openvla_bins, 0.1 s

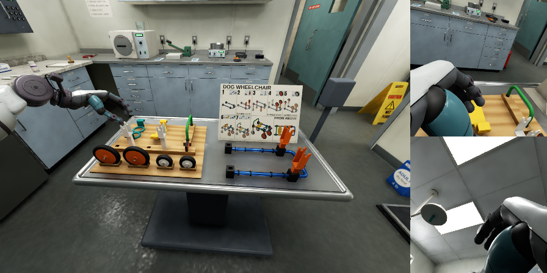R 579 -16 366, -78 -47 41, 16 -79 -59, 50, tips 22 23 153, 30 93 155, 6 93 155. L -345 -90 634, 70 58 41, -4 61 -79, 51, tips 22 -22 153, 34 -94 155, 9 -94 154. Base. Head 3 36. Camera 511, 0 -81 -59

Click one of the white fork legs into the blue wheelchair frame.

128 128 128 128 128 128 109 128 128 128 128 128 128 128 128 128 118 133 135 128 129 127 111 128 128 128 128 128 128 128 128 128 128 128 128 128 128
